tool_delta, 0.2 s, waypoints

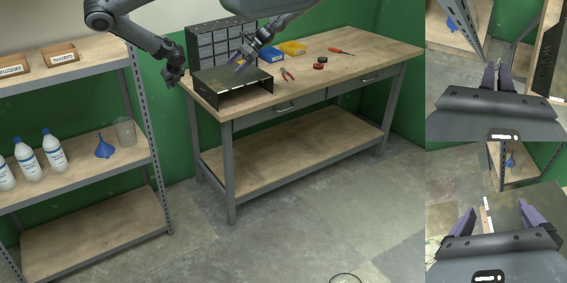R 54 672 1585, -76 61 -21, -35 -11 93, 94. L -247 686 1457, -29 84 46, 85 0 53, 13. Base. Camera 1781, -4 57 82, 100 7 0

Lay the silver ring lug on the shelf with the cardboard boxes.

R499500499500500500500 L500501500500500500497 B497518532
